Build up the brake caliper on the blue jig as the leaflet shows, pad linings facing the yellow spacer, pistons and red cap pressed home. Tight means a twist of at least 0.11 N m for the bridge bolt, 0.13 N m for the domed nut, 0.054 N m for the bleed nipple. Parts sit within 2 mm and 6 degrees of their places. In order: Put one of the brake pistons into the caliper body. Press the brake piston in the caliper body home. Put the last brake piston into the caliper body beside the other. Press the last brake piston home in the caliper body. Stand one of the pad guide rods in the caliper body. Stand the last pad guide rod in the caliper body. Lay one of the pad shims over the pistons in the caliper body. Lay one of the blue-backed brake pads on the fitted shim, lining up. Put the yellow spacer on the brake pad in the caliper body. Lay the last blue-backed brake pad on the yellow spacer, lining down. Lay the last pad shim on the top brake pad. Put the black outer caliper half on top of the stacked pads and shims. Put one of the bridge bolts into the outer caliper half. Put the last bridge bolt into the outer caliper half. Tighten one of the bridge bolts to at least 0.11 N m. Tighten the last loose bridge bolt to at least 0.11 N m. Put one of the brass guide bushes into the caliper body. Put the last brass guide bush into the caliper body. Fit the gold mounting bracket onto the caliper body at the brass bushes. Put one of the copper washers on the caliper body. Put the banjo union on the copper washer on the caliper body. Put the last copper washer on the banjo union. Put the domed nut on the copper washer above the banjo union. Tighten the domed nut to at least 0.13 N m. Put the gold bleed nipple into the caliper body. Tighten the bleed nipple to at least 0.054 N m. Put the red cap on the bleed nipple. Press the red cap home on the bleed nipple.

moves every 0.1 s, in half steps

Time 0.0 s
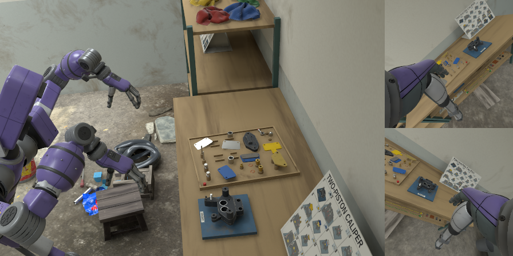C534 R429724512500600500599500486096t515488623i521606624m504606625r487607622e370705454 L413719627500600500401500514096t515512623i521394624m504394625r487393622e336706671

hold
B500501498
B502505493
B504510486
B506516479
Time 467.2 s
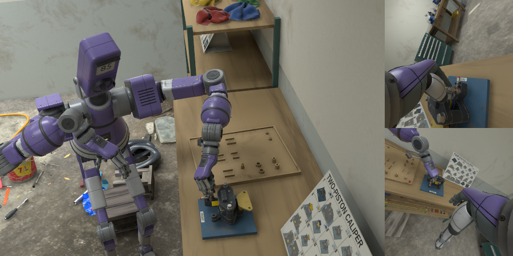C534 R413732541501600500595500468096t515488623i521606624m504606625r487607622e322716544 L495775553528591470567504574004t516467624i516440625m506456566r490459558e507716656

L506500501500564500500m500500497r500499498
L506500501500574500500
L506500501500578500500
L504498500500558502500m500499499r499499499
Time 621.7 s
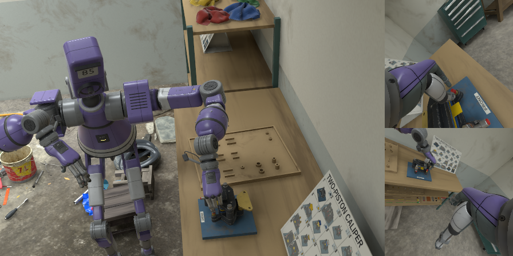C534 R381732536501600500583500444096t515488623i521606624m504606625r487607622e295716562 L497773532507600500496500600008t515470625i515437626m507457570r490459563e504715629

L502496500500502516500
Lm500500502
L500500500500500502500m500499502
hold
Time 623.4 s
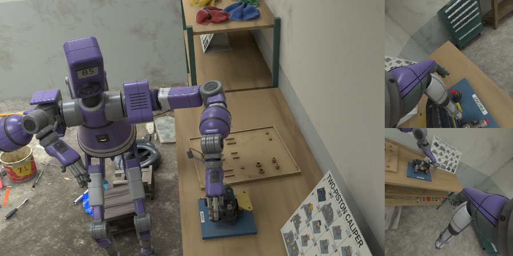C534 R381732536501600500583500444096t515488623i521606624m504606625r487607622e295716562 L497773532500600500497500600096t515510624i524398626m506398625r490460566e504716630

Lt500494501i500502500m500505500
Lm500506500
Li500497498m500506500
Li500494498m500506500
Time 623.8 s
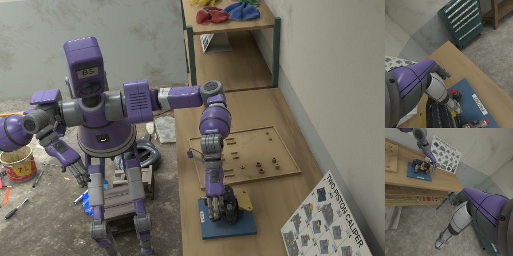C534 R381732536501600500583500444096t515488623i521606624m504606625r487607622e295716562 L497773532500600500497500600083t515503626i523405627m506405625r490460566e504716630

Lt500500499i500492498m500505501
Lt500498499m500505500
Lt500497499m500505500
Lt500496500i500497499m500505500
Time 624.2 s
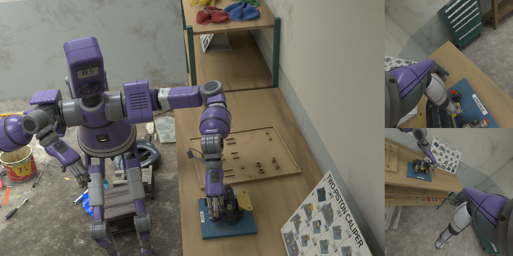C534 R381732536501600500583500444096t515488623i521606624m504606625r487607622e295716562 L497773532500600500497500600082t516501624i523397625m506412625r490460566e504716630

Lt499495500m500505500
Lt499494500m500505500
Lm500505500
Lt500495500m500505500
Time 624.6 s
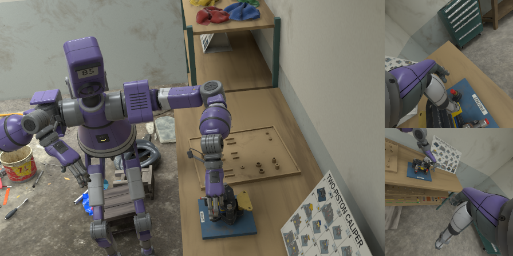C534 R381732536501600500583500444096t515488623i521606624m504606625r487607622e295716562 L497773532500600500497500600073t515495624i523397625m506417625r490460566e504716630

Lt500495500m500505500
Lt500495500m500505500
Lt500496500m500505500
Lt500496500m500505500
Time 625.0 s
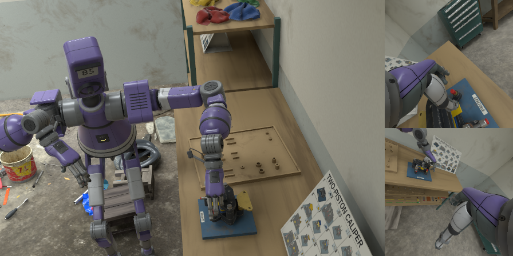C534 R381732536501600500583500444096t515488623i521606624m504606625r487607622e295716562 L497773532500600500497500600065t515490624i523397625m506424625r490460566e504716630

Lt500496500m500505500
Lt500496500m500505500
Lt500496500m500505500
Lt500497500m500505500
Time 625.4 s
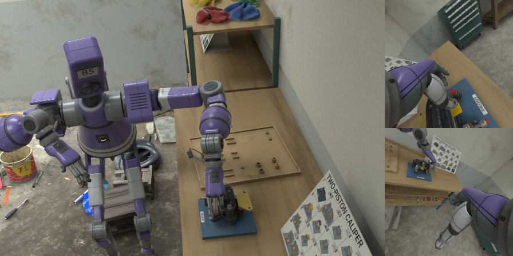C534 R381732536501600500583500444096t515488623i521606624m504606625r487607622e295716562 L497773532500600500497500600057t515486624i523397625m506430625r490460566e504716630

Lt500497500m500505500
Lt500497500m500505500
Lt500497500m500505500
Lt500497500m500505500
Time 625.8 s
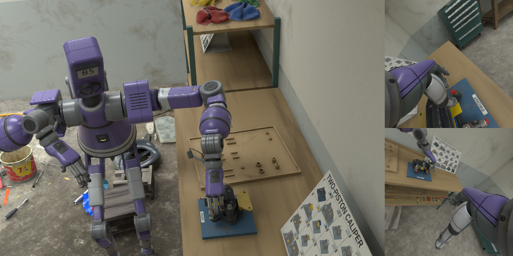C534 R381732536501600500583500444096t515488623i521606624m504606625r487607622e295716562 L497773532500600500497500600051t515482624i523397625m506436625r490460566e504716630

Lt500497500m500505500
Lt500497500m500505500
Lt500497500m500505500
Lt500497500m500505500
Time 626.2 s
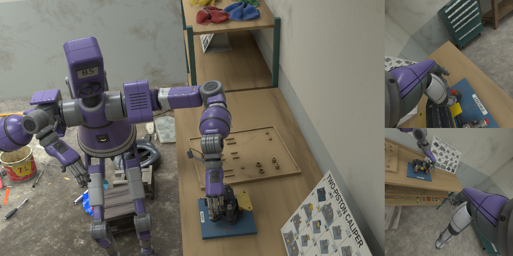C534 R381732536501600500583500444096t515488623i521606624m504606625r487607622e295716562 L497773532500600500497500600045t515479624i523397625m506442625r490460566e504716630

Lt500497500m500505500
Lt500497500m500505500
Lt500497500m500505500
Lt500497500
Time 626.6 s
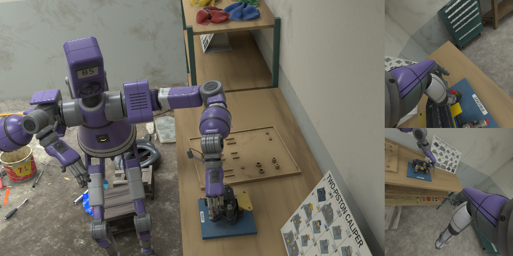C534 R381732536501600500583500444096t515488623i521606624m504606625r487607622e295716562 L497773532500600500497500600038t515476624i523397625m506448626r490460566e504716630

Lt500497500
Lt500497500
Lt500497500
Lt500497500
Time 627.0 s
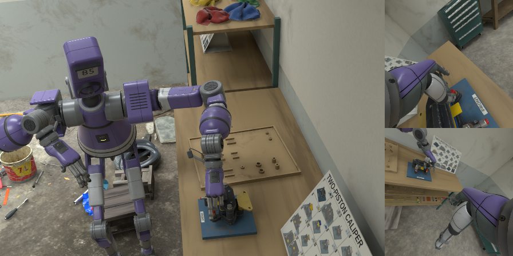C534 R381732536501600500583500444096t515488623i521606624m504606625r487607622e295716562 L497773532500600500497500600034t515472624i523397625m506450626r490460566e504716630

Lt500497500
Lt500497500
Lt500497500
Lt500497500
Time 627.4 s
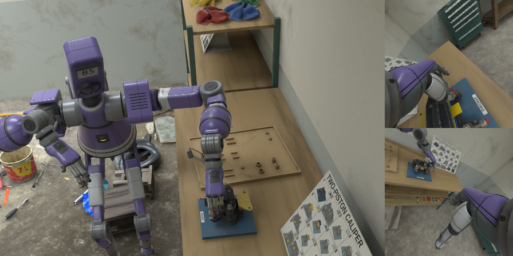C534 R381732536501600500583500444096t515488623i521606624m504606625r487607622e295716562 L497773532500600500497500600030t515468624i523397625m506450626r490460566e504716630

Lt500497500
Lt500497500
Lt500497500
Lt499497500
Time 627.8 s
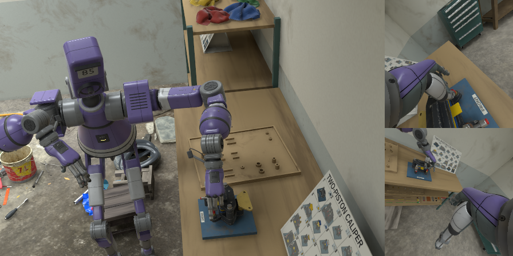C534 R381732536501600500583500444096t515488623i521606624m504606625r487607622e295716562 L497773532500600500497500600027t516465624i523397625m506450626r490460566e504716630

Lt499497500
Lt500497500
Lt500497500
Lt500497500
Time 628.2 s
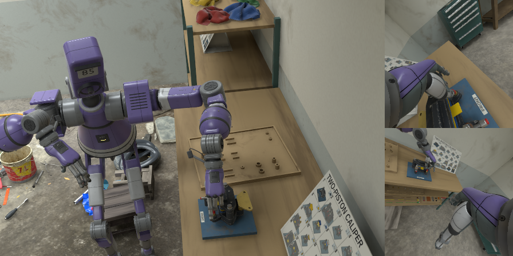C534 R381732536501600500583500444096t515488623i521606624m504606625r487607622e295716562 L497773532500600500497500600023t515462624i523397625m506450626r490460566e504716630

Lt500497500
L502500500500500498500t500497500
Lt500496500
Lt501493497i500504501m500504498r500500499
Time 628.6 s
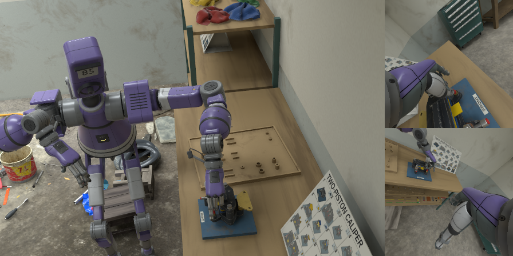C534 R381732536501600500583500444096t515488623i521606624m504606625r487607622e295716562 L497773532501600500497500600021t515459625i523397625m506449626r490460566e504716630

Lt500497499i500501500m500500499r500499500
Li500502500
Li501499499
L500502498t499499500m500501500
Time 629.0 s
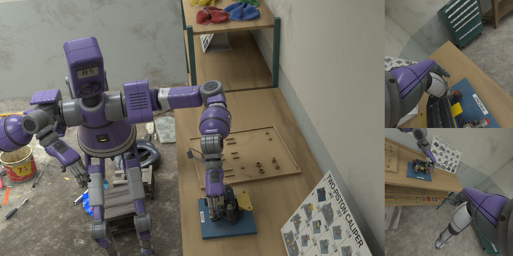C534 R381732536501600500583500444096t515488623i521606624m504606625r487607622e295716562 L497773532501600500497500600016t516458624i523404627m506448625r490459566e504716630

L500510498i501497498
L500518500498500502500i500496498r500501500
L502520500t500496498i500494498m500503498
L500522502t501487495i500498500m499506497r500500497
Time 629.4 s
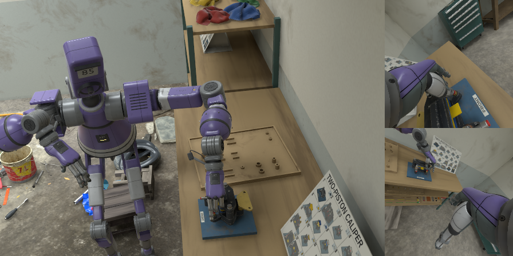C534 R381732536501600500583499444096t515488623i521606624m504606625r487607622e295716562 L497774531500600499497501600016t515459624i523404627m506450624r490460566e504716629

L500526502502500500500t500493498i500495499m500503499r500500497
L500530502t501492498r500500497
L502536502t501491497i500498499r500500497
L502542502t501490496i500501500m499503499r500499498
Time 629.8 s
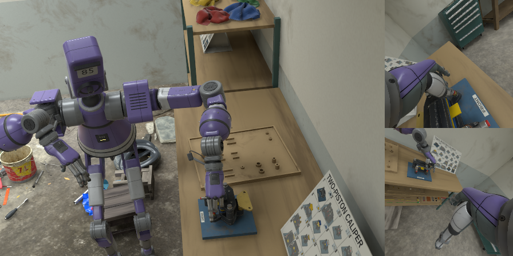C534 R381731536501600500583499444096t515488623i521606624m504606625r487607622e295716562 L497775531500600498497502600017t515458624i523401626m506451624r490460562e504716629

Lt501489496r500499498
Lt501487496i500502501m499504499
Lt502486495
hold
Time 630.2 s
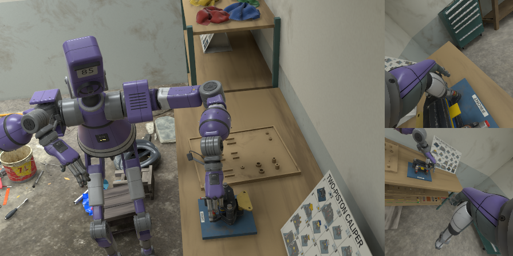C534 R381731537501600500583499444096t515488623i521606624m504606625r487607622e295716562 L497775531500600498497502600016t514458624i523403627m505451624r490459561e504716629

L504538502t502484494i500502501m500505498r500500499
L504526502t502483493i500502500
L504514502t502482493i500503501m500506498r500499498
L502500502t502481492i500501500m500507497
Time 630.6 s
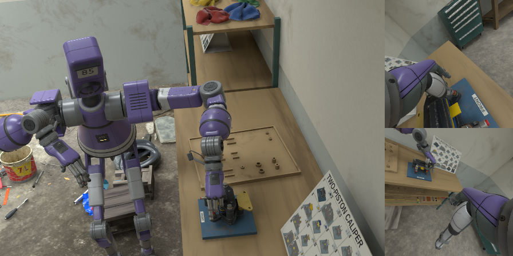C534 R381732536501600500583500444096t515488623i521606624m504606625r487607622e295716562 L497775531500600499497501600013t515457624i523407628m506451624r490458559e504716629

L502492502
L500490500t502481492i500501500r500500499
L500494498t500488495i500501500
Lt498492496m499506497
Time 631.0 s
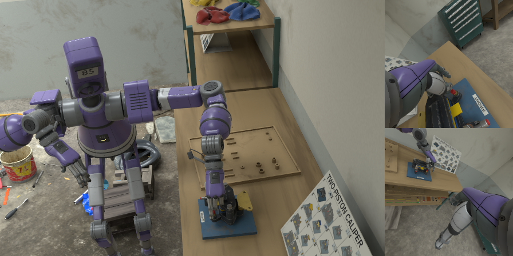C534 R381732536501600500583500444096t515488623i521606624m504606625r487607622e295716562 L497773531500600500497500600000t519444619i523408628m506454623r490458558e504716630

Lt496513505i501493498m500495503r500502508
Li501495498
hold
Lt497520503i500505499m500484502
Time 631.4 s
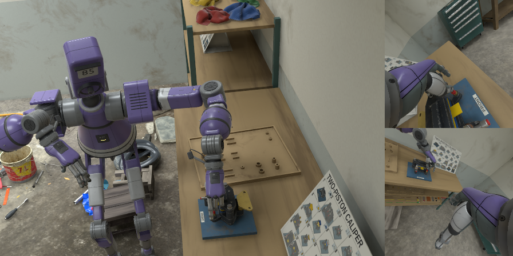C534 R381732536501600500583500444096t515488623i521606624m504606625r487607622e295716562 L497773531500600500497500600009t518452623i524403626m506453624r490460566e504716630

L500500500500502500500i500510500
Li500510499
L500500500500498500500i500510500m500495500
L500504500i500511500
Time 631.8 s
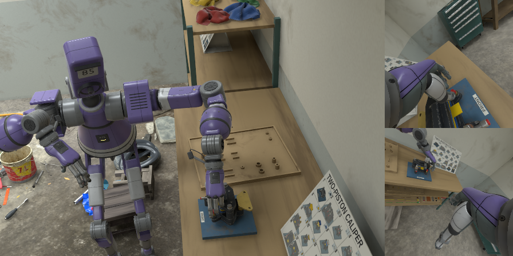C534 R381732536501600500583500444096t515488623i521606624m504606625r487607622e295716562 L497773531500600500496500600027t515469625i524416625m506437625r490460566e504716630

L500512502i500512500
L500520502i500512500
L500522502i500513500
L500518500t500498499i500507500m500501500
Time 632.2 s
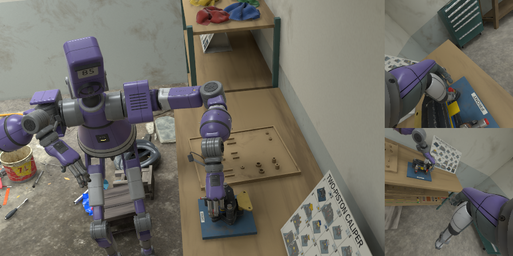C534 R381732536501600500583500444096t515488623i521606624m504606625r487607622e295716562 L497777532500600500496500600020t515469625i524431626m506437625r490460566e504716629

Lt500490497i499502499m500505498r500500498
Lt499500500i500503500m501500500r500499500
Lt500499500i500503500m500501500r500499500
Lt501493498i500507499m500503499r500500499
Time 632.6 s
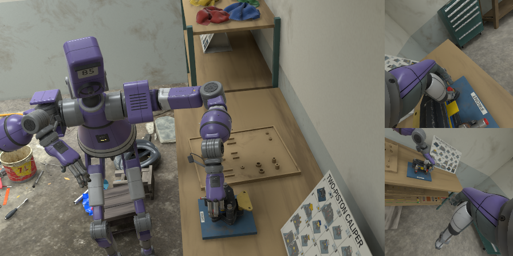C534 R381732536501600500583500444096t515488623i521606624m504606625r487607622e295716562 L497778532500600500496500600015t515466624i524435626m507439625r490459566e504716629

Lt501496499i500504499m499503499r500500497
Lt500498500m500502500
L500500500500502500500r500500497
Lr500500497
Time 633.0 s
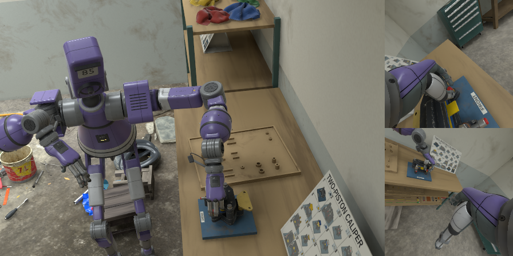C534 R381732536501600500583500444096t515488623i521606624m504606625r487607622e295716562 L497778532500600500497500600010t515465624i524438625m506441625r490459562e504716629

L500500500t500498499i500501500m500501500
L500496500r500499498
L500494500
L500492500
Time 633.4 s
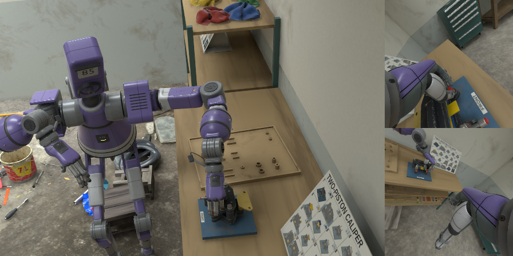C534 R381732536501600500583500444096t515488623i521606624m504606625r487607622e295716562 L497777532500600500497500600009t515464623i524439625m506441625r490459560e504716629

hold
L500496500t500499500
Lr500500501
hold
hold
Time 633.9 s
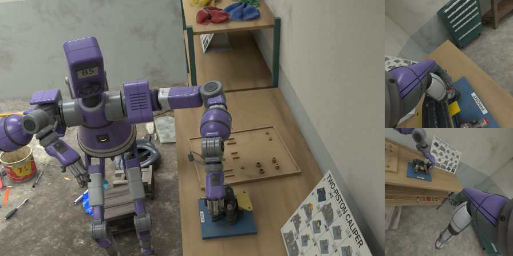C534 R381732536501600500583500444096t515488623i521606624m504606625r487607622e295716562 L497776532500600500497500600009t515464624i524439625m506441625r490458561e504716630

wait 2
Lt500499500
Lt500501500i500499500m500499500
L500500500500498500500t500502500m500498500
L500496500i500501500
L500490500i500501500
L500482500t500502500i500500501m500498500r500501502
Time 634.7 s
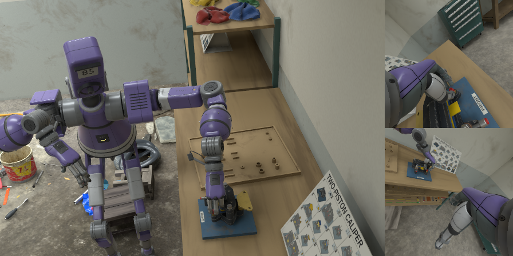C534 R381732536501600500583500444096t515488623i521606624m504606625r487607622e295716562 L497775532500600500496500600012t515466624i524439625m506440625r490458561e504716630

L500478500t500502501i500499501r500501504
L500484498500502500500t500503501i500498501r500501504
L500494500i500499500
Lm500499500r500500502
hold
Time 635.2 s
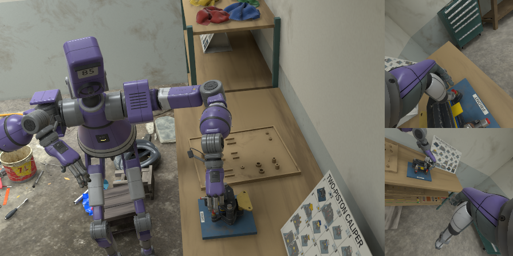C534 R381732536501600500583500444096t515488623i521606624m504606625r487607622e295716562 L497772532500600500497500600016t515469624i524438625m506438625r490460565e504715630

L500496500t500502500i500497500m500497500
L498480502500496498500t500508500i500492500m500492500
L493462507502492496500t500513500i500487500m500487500e501498508
L484446520501486492500t500517500i500483500m500483501
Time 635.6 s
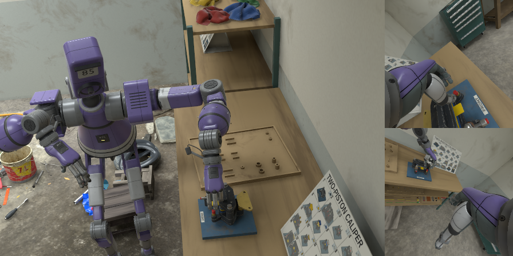C534 R381732536500600500583500444096t515488623i521606624m504606625r487607622e295716562 L496767533502600500493500600035t515478625i524428625m506428625r490460566e504715631

L476440535503478488500t500518500i500482500m500482501
L471432542502470484500t500519500i500482500m500482500
L471434542504468481500t500519500i500482500m500482500
L478448533504476485500t500519499i500483500m500482500
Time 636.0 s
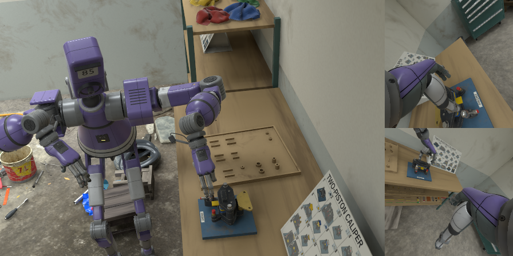C534 R381732536501600500583500444096t515488623i521606624m504606625r487607622e295716562 L491753541513599503473501596081t515501625i524405626m506405626r490460566e504712634

L485464524505484489500t500515498i500487499m500486500
L491480513504490496500t500508498i500492498
L495490507i500497499
L498498502502498500500
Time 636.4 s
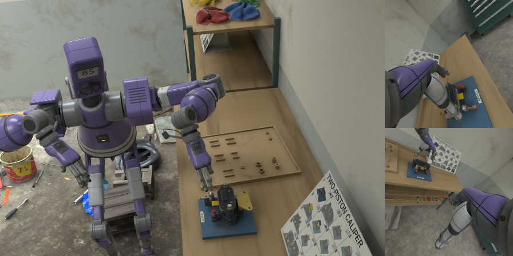C534 R381732536501600500583500444096t515488623i521606624m504606625r487607622e295716562 L489750544516599506468500595096t515512623i524397625m507394626r490460566e503709634

hold
L500500500
hold
hold
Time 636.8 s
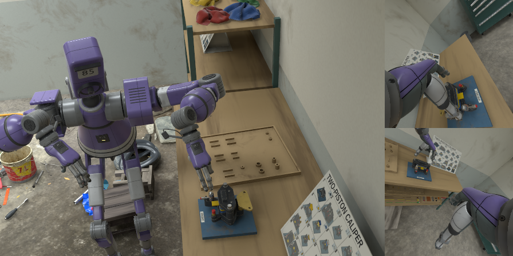C534 R381732536501600500583500444096t515488623i521606624m504606625r487607622e295716562 L489750544516599506467500594096t515512623i524397625m507394626r490460566e503709634

hold
hold
hold
hold
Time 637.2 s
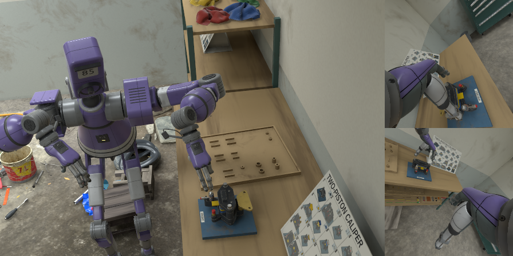C534 R381732536501600500583500444096t515488623i521606624m504606625r487607622e295716562 L489750544516599506467500595096t515512623i524397625m507394626r490460566e503709634

hold
hold
hold
hold
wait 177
done
